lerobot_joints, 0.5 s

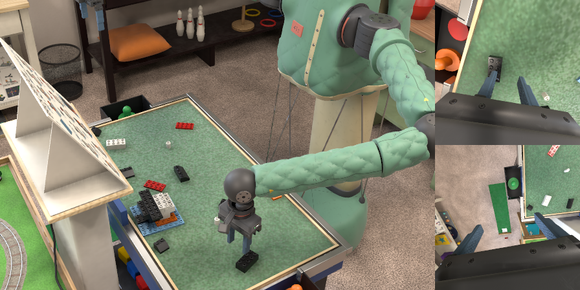R joints 104 59 -86 97 -81 105 -140, 774 -409 370, 0 0 -100, 0 100 0, 110. L joints 92 60 -102 91 90 -79 -139, 825 471 71, 1 0 -100, 17 -99 0, 45. Torso joints 562. Base. Camera 1488 1255 1198, -48 -63 -61, -80 60 1
{"right_j1.pos": 104.1, "right_j2.pos": 59.2, "right_j3.pos": -85.8, "right_j4.pos": 97.3, "right_j5.pos": -80.8, "right_j6.pos": 104.9, "right_j7.pos": -140.4, "right_grip.pos": 100, "left_j1.pos": 91.9, "left_j2.pos": 59.8, "left_j3.pos": -101.7, "left_j4.pos": 90.8, "left_j5.pos": 90.5, "left_j6.pos": -79.1, "left_j7.pos": -139.3, "left_grip.pos": 41, "t1.pos": 561.7, "forward.pos": 0.0, "left.pos": 0.0, "turn_left.pos": 0.0}

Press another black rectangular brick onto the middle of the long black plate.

{"right_j1.pos": 104.1, "right_j2.pos": 59.1, "right_j3.pos": -85.8, "right_j4.pos": 97.2, "right_j5.pos": -80.8, "right_j6.pos": 104.9, "right_j7.pos": -140.5, "right_grip.pos": 100, "left_j1.pos": 90.6, "left_j2.pos": 61.7, "left_j3.pos": -101.6, "left_j4.pos": 90.1, "left_j5.pos": 89.9, "left_j6.pos": -78.7, "left_j7.pos": -137.0, "left_grip.pos": 41, "t1.pos": 561.7, "forward.pos": -0.1, "left.pos": 0.0, "turn_left.pos": 0.0}
